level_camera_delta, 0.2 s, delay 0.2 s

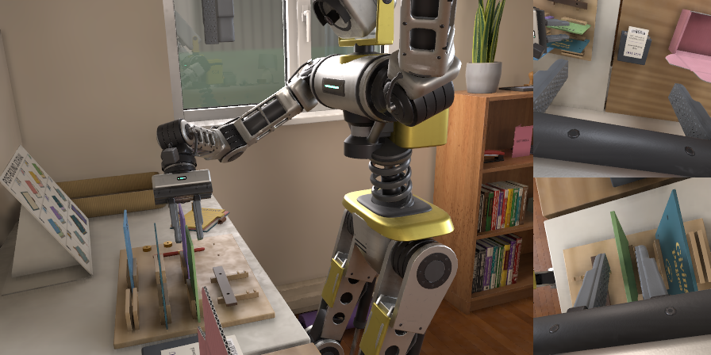R -162 334 801, 16 82 -55, -96 0 -27, 30. L -65 -22 648, 0 100 0, 26 0 -97, 110. Base. Camera 504, -1 27 96, 100 4 0

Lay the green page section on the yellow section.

R501503499500499500470 L500500500 B500500500
